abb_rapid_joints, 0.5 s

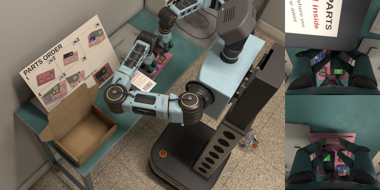R joints 73 46 -78 122 79 -93 -107, 393 -122 38, 3 4 -100, -100 -1 -3, 32, tips 19 -24 131, 19 24 131, -19 20 130, -19 -20 130. L joints 77 27 -83 112 79 -91 -96, 392 22 37, 3 -6 -100, 100 1 3, 31, tips 19 24 130, 19 -23 131, -19 -14 128, -19 14 128. Torso joints 599. Base. Camera -27 799 1247, 24 -45 -86, -83 -56 6
T_ROB_R: MoveAbsJ [73.3,46.0,-78.0,121.5,79.2,-93.0,-106.9], vmax, fine, tool0;
T_ROB_R: g_MoveTo 32.0;
T_ROB_R: Set_thumb [18.6,-23.8,130.6];
T_ROB_R: Set_index [18.6,24.4,130.6];
T_ROB_R: Set_middle [-18.6,19.7,129.7];
T_ROB_R: Set_ring [-18.6,-20.0,130.0];
T_ROB_L: MoveAbsJ [77.3,26.9,-82.9,111.6,78.7,-91.4,-96.0], vmax, fine, tool0;
T_ROB_L: g_MoveTo 30.7;
T_ROB_L: Set_thumb [18.6,23.5,130.2];
T_ROB_L: Set_index [18.6,-23.3,130.6];
T_ROB_L: Set_middle [-18.6,-14.0,127.9];
T_ROB_L: Set_ring [-18.6,14.0,127.9];
Set_torso [599.4];
Set_base [0.0,0.0,0.0];

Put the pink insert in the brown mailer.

T_ROB_R: MoveAbsJ [75.6,46.6,-75.3,121.3,83.4,-95.5,-107.0], vmax, fine, tool0;
T_ROB_R: g_MoveTo 15.7;
T_ROB_R: Set_thumb [18.6,-14.4,129.3];
T_ROB_R: Set_index [18.6,12.0,127.6];
T_ROB_R: Set_middle [-18.6,10.9,128.0];
T_ROB_R: Set_ring [-18.6,-11.4,128.2];
T_ROB_L: MoveAbsJ [79.9,25.0,-80.5,109.5,82.6,-94.8,-96.7], vmax, fine, tool0;
T_ROB_L: g_MoveTo 15.7;
T_ROB_L: Set_thumb [18.6,16.2,129.1];
T_ROB_L: Set_index [18.6,-11.2,127.6];
T_ROB_L: Set_middle [-18.6,-13.4,128.2];
T_ROB_L: Set_ring [-18.6,12.7,128.2];
Set_base [0.0,-0.1,0.0];
